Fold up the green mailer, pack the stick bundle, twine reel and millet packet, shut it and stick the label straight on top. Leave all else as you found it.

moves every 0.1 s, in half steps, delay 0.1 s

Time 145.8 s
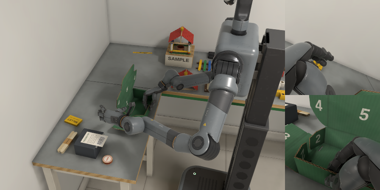C538 R507782579485586452403497526000t517539623i524552624m506552624r487551620e626742615 L462753543500537593600499500096t517513622i529394623m506393625r482393621e556717444

L482510581500516500500
L484510583500516500500
L482508579500516500500
L469504560500516500500
L456498538500518500500
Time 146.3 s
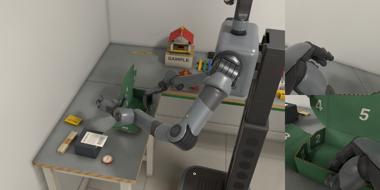C538 R507782579485586452403497526000t517539623i524552624m506552624r487551620e626742616 L457756566516537592599500483096t517513622i529394623m506393625r482393621e532712457

L451498524498520500500e411424547
L450498520498522500500
L452504520498516500500
L452506518500508500500
L460512517t501498501
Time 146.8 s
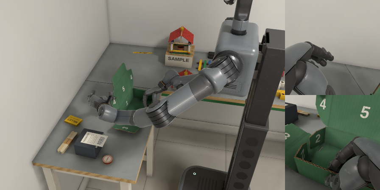C538 R506782579485586452403497526000t517539623i524552624m506552624r487551620e626742616 L446756571529537588595500469096t517514621i529394623m506393625r482393621e516699469

L464514515
L469516512498500500500
L477512511t500497501
L487508508t500496501
L498502500
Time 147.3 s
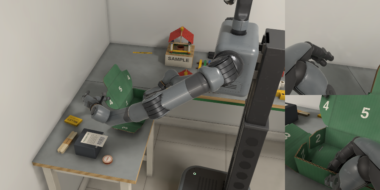C538 R506782579485586452403497526000t517539623i524552624m506552624r487551620e626742616 L439759574530538588595500467096t517516621i529394623m506393625r482393621e512699482

L517494492t500494502
L534486482
L546484466500498500500
L548488450t499496501
L531492428
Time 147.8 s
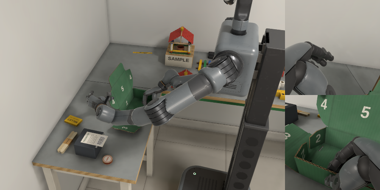C538 R506782579485586452403497526000t517539623i524552624m506552624r487551620e626742615 L446756569529538588595500469096t518511623i529394623m506393625r482393621e515698471

L516496415498500500500t499492502i499507502m500503500r500503500
L525502426486498502500t500489501i499513501m500509500r501509500
L546506448472496505500t500487500i499515501m500512500r501512500
L561504468465496508500i499511500m500512500r501512500
L568508477463496509500t500491499i499511500m500512500r501512500
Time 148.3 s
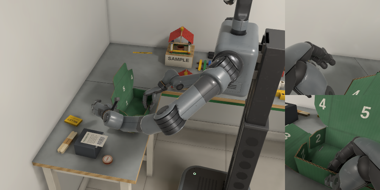C538 R506782579485586452403497526000t517539623i524552624m506552624r487551620e626742616 L456756551525551582596499471074t517496624i528409625m506403625r483404621e523692453

L569512485463496509500i499511500m500512500r501512500
L569516491463496509500t500492500i500504500m500512500r501511500
L568518498463496509500i500503500m500505500r500505500
L567524504463496509500t500500501i500501500m500501500r500504500
L558534513463496509500t500493500i500506500m500501500
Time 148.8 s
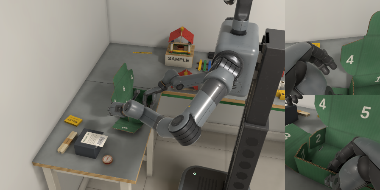C538 R506782579485586452403497526000t517539623i524552624m506552624r487551620e626742616 L475760547516578560597498476051t517487623i527419625m506418625r484419621e536693441

L547544522465496508500t500499500i500501500m500503500
L528556531465496508500t500493499i500505499
L510562535463494509500t500502500i500499500
L496564535463494509500i500498500
L492562533465496508500e466544571
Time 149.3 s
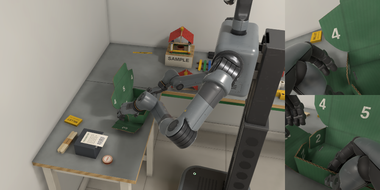C538 R506782579485586452403497526000t517539623i524552624m506552624r487551620e626742616 L483774553507595531598499481045t517483624i526423625m506421625r485421621e534704449

L496542535478498505500e475532558
L505520538e487524540
L513506541498500500500e492520533
L513502541e494516533
L507500527e497510521
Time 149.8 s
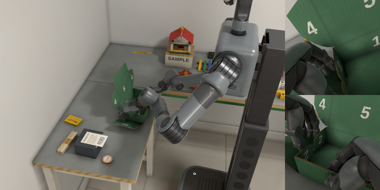C538 R506782579485586452403497526000t517539623i524552624m506552624r487551620e626742616 L484782562503598518599500483048t517485624i526421625m506421625r485421621e529713463

L501498512e499502506
L500486500e498494496
L498468496t500503500i500497500m500497500r500498500e495486489
L489442489t500510500i501491500m500492500r499492500e490474481
L480424484504500500500t500517500i502484500m500487500r499487500e487462473
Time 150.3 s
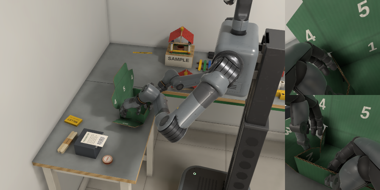C538 R506782579485586452403497526000t517539623i524552624m506552624r487551620e626742616 L485777564503598518598500483051t517487624i527419625m506419625r484420621e528713464

L479432480514504496500t500513500i501486500m500488500r499487500
L483448476523506493500i501493500m500492500
Rt503530485i499484492 L486458469529508492500i500499500
L485464464531508492500i500501500
L485470460531508492500t500499500
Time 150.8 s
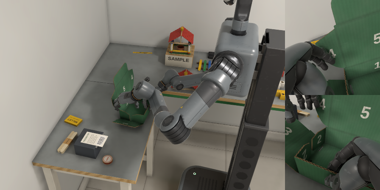C538 R506782579485586452403497526000t517539623i524552624m506552624r487551620e626742616 L480761558509593536598499478081t516502624i528405625m506405625r483405621e529703453

L482474456531508492500
L484480454531508492500
L482488450529508492500
L482496450529508492500
L482500452529508492500
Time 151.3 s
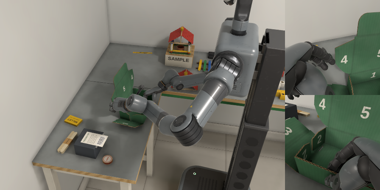C538 R506782579485586452403497526000t517539623i524552624m506552624r487551620e626742616 L476755546519579559596500471079t517501624i528405625m506405625r483405621e537692440

L488500469519504494500
hold
L498500502500500500500
hold
L498504498500500502500t500498500i500502500m500502500r500503500
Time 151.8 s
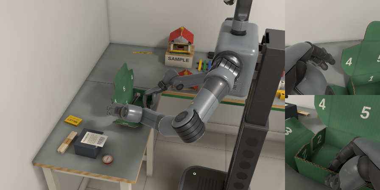C538 R506782579485586452403497526000t517539623i524552624m506552624r487551620e626742616 L475754541523571567595500468079t517501624i528405625m506405625r483405621e538685437

L500510484509494505500t500496500i500504500m500504500r500505500
L502514466515486510500i500504500m500505500
L504522451518482516500t500496500i500504500m500505500r500505500
L503530445520478518500t500497500i500504500m500504500r500504500
L505540447523478519500t500497500i500504500m500503500
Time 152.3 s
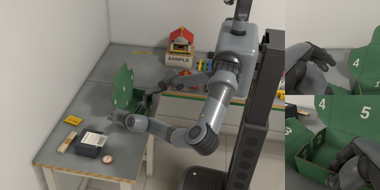C538 R506782579485586452403497526000t517539623i524552624m506552624r487551620e626742616 L475758534509564576597512478069t517496624i527410625m506411625r484411621e551698434

L506548453525476519500t500493500i500504500
L508556465525476519500t500499500i500501500
L507562479523476519500t500494500i500504500m500503500
L503564496523478519500t500502500i500499500m500500499
L499564510522478517500i500499500e546576597
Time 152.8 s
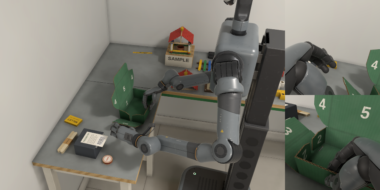C538 R506782579485586452403497526000t517539623i524553624m506552624r487551620e626742616 L476771525482546587595531504059t517490624i527416625m506414625r484413621e578723444

L502550532518482514500m500499500e534560593
L515528557
L507504558504502498500t500506500i501494500m500494501r499494500
L485488542501512490500t500512500i501488500m500488500r499489500
L468480532500520486500t500516499i501487500m500484500r499488500
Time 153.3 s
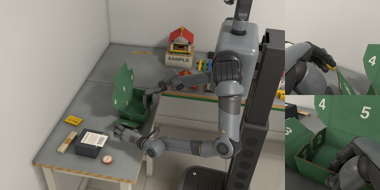C538 R506782579485586452403497526000t517539623i524553624m506552624r487551620e626742615 L477778536472535590592536514070t517496624i527410625m506410625r484410621e585736463

L463476527500522484500t500514497i501489499m500486499r499489500
L467480530500522482500t501508498i501492498r499492500
L474488537500524480500m500496500r499493500
L481494541500528480500
L483496540498528480500
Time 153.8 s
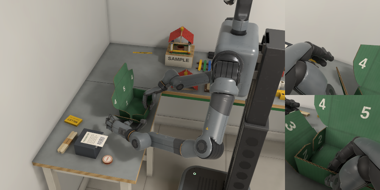C538 R506782579485586452403497526000t517539623i524553624m506552624r487551620e626742616 L470774545498537593598521494096t517513622i529395623m506393624r482393621e564729454

L484498536496526480500
L488496536496524482500
L490496535496522484500
L493496537494520487500
L496492535495516489500
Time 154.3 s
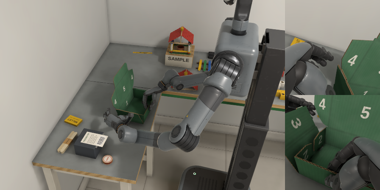C538 R506782579485586452403497526000t517539623i524552624m506552624r487551620e626742615 L468773554525537589596504471096t517514622i529394623m506393625r482392621e539715454

L504488532t500499500
L510490529
L509494527
L507498523
L505502522
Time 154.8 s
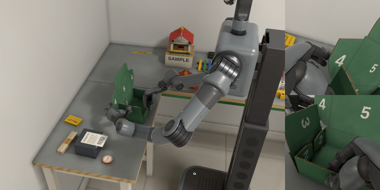C538 R506782579485586452403497526000t517539623i524553624m506552624r487551620e626742616 L470770563531538587594500466096t517513622i529394623m506393625r482392621e532712457

L504504518
L504504514
L503504508
L500502504
hold
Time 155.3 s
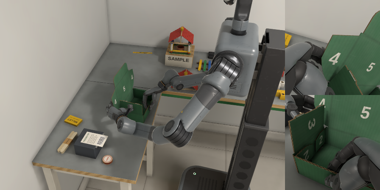C538 R506782579485586452403497526000t517539623i524553624m506552624r487551620e626742616 L471771566531538587594500466096t517513622i529394623m506393625r482392621e533714459

Lt501499500
Lt501498500
hold
Lt500498500
L498502502t500497501
Lt501496501
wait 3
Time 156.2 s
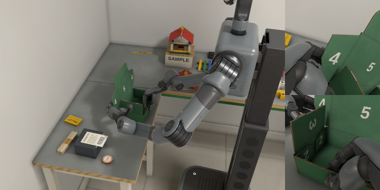C538 R506782579485586452403497526000t517539623i524553624m506552624r487551620e626742616 L471771566531538587594500466096t518508622i529394623m506393625r482392621e533714459

Lt500499500
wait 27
Rt504529486 L501500510508500497500
L504498520515500494500
L507498523519500494500
L507500523519500494500
L509506523517500494500
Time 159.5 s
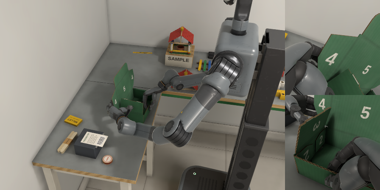C538 R506782579485586452403497526000t517539623i524552624m506552624r487551620e626742616 L472770569532529590594500466096t517508622i529394623m506393625r482392621e533717462

L509510525515500494500
L509514525
L507514523498498500500
L506518519492498503500
L506520513490498503500
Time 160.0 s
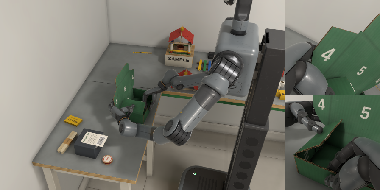C538 R506782579485586452403497526000t517539623i524553624m506552624r487551620e626742616 L473772574534519592594500466096t518509622i529394623m506393625r482392621e534721467

L503522510488500503500
L503520508489500505500i500501500
L501514506t497499501i500502501
L500508504496500502500t496499501
Lt495499500i500501500
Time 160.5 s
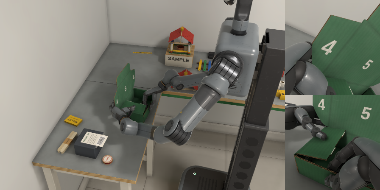C538 R506782579485586452403497526000t517539623i524553624m506552624r487551620e626742616 L474776575533526591594500466096t520508622i529395623m506393625r482392621e534721468

Li500499500
Lt495500499
Li500498500
Lt495500500
hold
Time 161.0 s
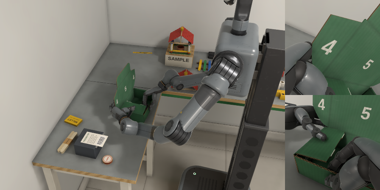C538 R506782579485586452403497526000t517539623i524553624m506552624r487551620e626742616 L474776576533527591594500466096t518508622i529394624m506393625r482392621e534721468

Lt496499500
Li500498499
hold
Li500497499
hold
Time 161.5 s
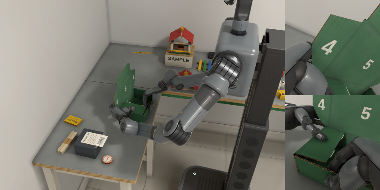C538 R506782579485586452403497526000t517539623i524553624m506552624r487551620e626742615 L474776576533527591594500466096t517508622i529396624m506393625r482392621e534721468

Li500495499
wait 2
Lt498500500
hold
Li500501500
hold
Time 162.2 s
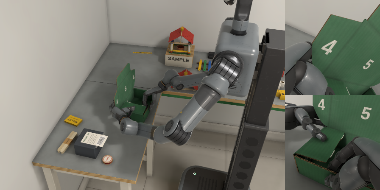C538 R506782579485586452403497526000t517539623i524553624m506552624r487551620e626742615 L474776576533527591594500466096t517508623i529393623m506393625r482392621e534721468

hold
hold
Li500495499
Li501494498
hold
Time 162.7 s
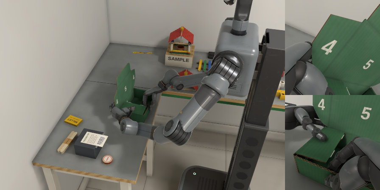C538 R506782579485586452403497526000t517539623i524553624m506552624r487551620e626742615 L474776576533527591594500466096t517508623i529395624m506393625r482392621e534721468

Li500499500
Li500502501
hold
hold
Lt498500499
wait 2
Lt499500500
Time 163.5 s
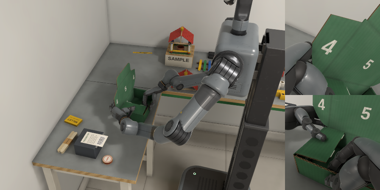C538 R506782579485586452403497526000t517539623i524553624m506552624r487551620e626742615 L474776576533527591594500466096t517508622i529394624m506393625r482392621e534721468

hold
hold
hold
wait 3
L500502500487500506500t498499500
Rt502522491i499487494m500492496r500498499 L501500496477502509500
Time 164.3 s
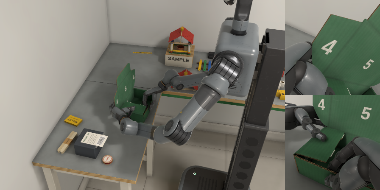C538 R506782579485586452403497526000t517539623i524553624m506552624r487551620e626742616 L474776576533528590594500466096t518508622i529394624m506393625r482392621e534721468

Rt500508498i500496499m500497499r500499500 L502498498483502508500t497500500
Rt500499500i500501500m500501500r500501500 Lt497500500
Ri500502500r500502500
Rt500499500i500502500m500502500r500502500
Rt500499500i500502500m500503500r500503500 Lt497499500
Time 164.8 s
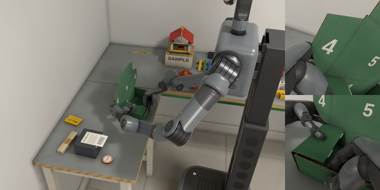C538 R506783579485587452403498526001t517536623i524555624m506553625r487552620e626742615 L474776575532537587594500466096t518508622i529394624m506393625r482392621e533719466

Rt500495500i501506500m500508500r499507500
Rt500489500i501513501m500513500r499509500
Rt500488500i501513501m500514500r499514501
Rm500509500r499511501
hold
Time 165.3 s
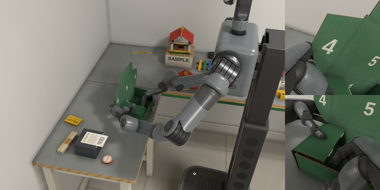C538 R507784579486587452403498526026t517525624i525568625m506568624r486566621e626742615 L474776575532537587594500465096t518508622i529394624m506393625r482392621e533719466

Rr500503500
hold
hold
R500496502
R505480509
R510464519
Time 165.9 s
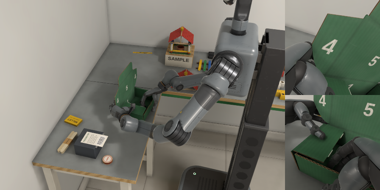C538 R507783580486587452403498526031t517523624i526570625m506570624r485570621e626742615 L474776575532537587594500465096t518508622i529394624m506393625r482392621e533719466

R512452519
R507448511
R505448507
R503448508
R503458506
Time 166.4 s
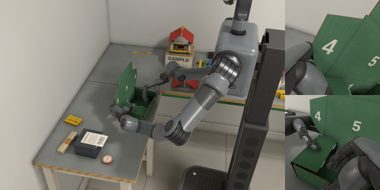C538 R509768584485587452403498526031t517523624i526570625m506570624r485570621e628740620 L474776575532537587594500465096t517508622i529394624m506393625r482392621e533719466

R496468500500502500500t500499500i500502500m500501500r500501500
R471476492502510500500
R445480481504518500500i500501500
R434492472506522499500e435516462
R436506468508524501500e433508482
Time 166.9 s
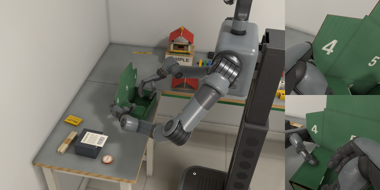C538 R501762581481587455406498535033t516522624i526571625m506571624r485571621e621742616 L474776575532538587594500465096t517508622i529394624m506393625r482392621e533719466

R444524469508524501500e437500498
R455534475506522501500e446496503 Li500499500
R474526485504512501500e468498502
R491510495e488500501
Re498500500
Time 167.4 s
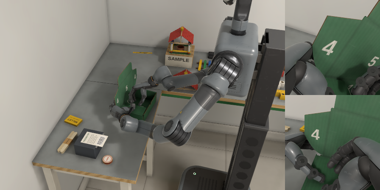C538 R489768575474590464413495550033t516522624i526571625m506571624r485571621e607743614 L474776575532538587594500465096t517508622i529394623m506393625r482392621e533719465

hold
Lt499500500
hold
hold
Li500501500
hold
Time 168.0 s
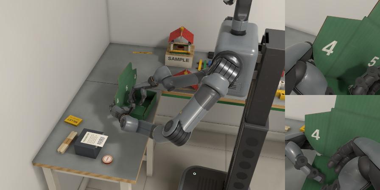C538 R489768575474590464413495550033t516522624i526571625m506571624r485571621e607743614 L474776575532538587594500465096t517508622i529394623m506393625r482392621e533719465

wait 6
Li500501500
Li500503501
Li500504501
Li500504501
Li500504501
Li500504501
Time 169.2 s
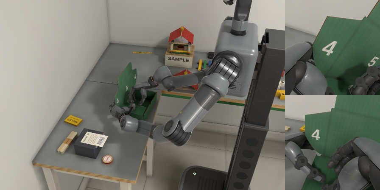C538 R489768575474590464413495549033t516522624i526571625m506571624r485571621e607743614 L474776575532538587594500465096t517508622i529399624m506393625r482392621e533719465

Li500504501
R502510502500502500500
R502526502500506500500e504500501 Li500502501
R500536502504508498500e496496513 Lt499500500i500502501
R496540502507504495500e484494518
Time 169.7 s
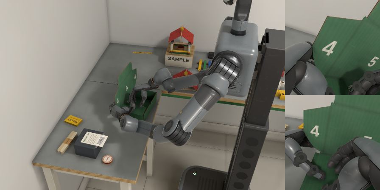C538 R490771576474590465415495552033t516522624i526571625m506571624r485571621e607743614 L474776575532538587594500465093t517508622i528403626m506393625r482392621e533719466

R495540505511502495500e481496508 L495496491500502500500t500502500
R495542505511500493500 L485490474500506500500t500504500
R496540502509500493500 L477492461t500504500i500497499
R496532500t499501500 L476508457500502500500t500503500i501491498
R498516500 L484522468i501490498
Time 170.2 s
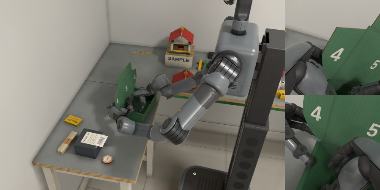C538 R489781577478594473415495553033t517522623i526571625m506571624r485571621e603742615 L471775569534538586593500463096t517512622i528403626m506393625r482392621e530715464

L494530487
R502504500 L505528505i500498499
R500510498 L508514519
R500510496 L506504519
R500506498t500499500 L503502512
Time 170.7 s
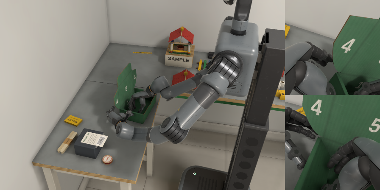C538 R489783577478594473415495553032t516523623i526571625m506571624r485571621e603742615 L471781568535538586593500463096t516514621i529398625m506393625r482392621e530717466

hold
L502500502
Rt501498501 Lt501498501
R498504496504502500500
R495512491507502495500e478498499
R494516485511502493500t501498500e468494502
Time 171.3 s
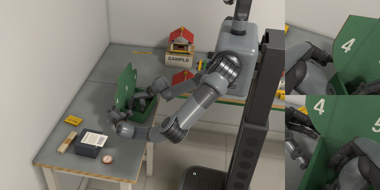C538 R488784576478594475415495553032t516523624i526571625m506571624r485571621e601742614 L471781569535538586593500462096t517514621i529398625m506393625r482392621e530717467

R492514483511502493500e466494498 Lt501498500
R492510483509502495500t502499500e467494496 L500500504
R494508481508500497500e472494499 L503500506
R491506477e473494497 L505500509t502498501
R488502469t505499500e473494495 L505500511t502500500
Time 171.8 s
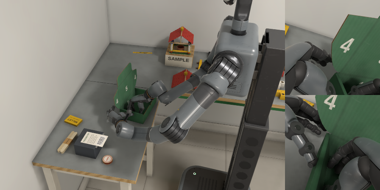C538 R487787574483597484416494554033t514522623i526571625m506571624r485571621e594741615 L471781568535538586593500462096t515514620i529398625m506393625r482392621e530717467

R487502463e473494493 L506500515t503501500
R485500462t507500501i500501500e473492491 Lt504501500
R485498464t508501501e473492493 Lt506500501
R488496471i500503500e475492495
R494496481t508503500e484494500 L510502513t507498502
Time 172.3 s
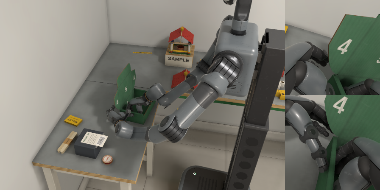C538 R485787568484597485416494554034t514520624i526570624m506571624r485571621e588739615 L470781568536538585592500461096t513519618i529398625m506393625r482393621e529716467

R495500489496500500500i500503501 Lt508498502
R497504494t509504500
R500508498i500503501 Lt509498501
R500510500t509504500 Lt509498501
R500510500 Lt509498501
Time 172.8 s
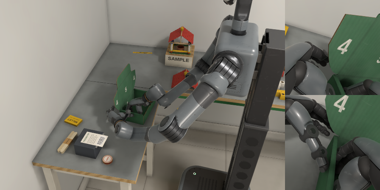C538 R485788568484597484415495553034t516521624i526572625m506571624r485571621e587738616 L470781568536538585592500461096t514520618i529398625m506393625r482393621e529716467

R501506506t508504500 Lt509499501
R506502515 L507500509
R511498527t506503500 L505500505t508500501
R519492538i500499500e532506518 L502500502
R519488536t501501500 L500500498t502501500
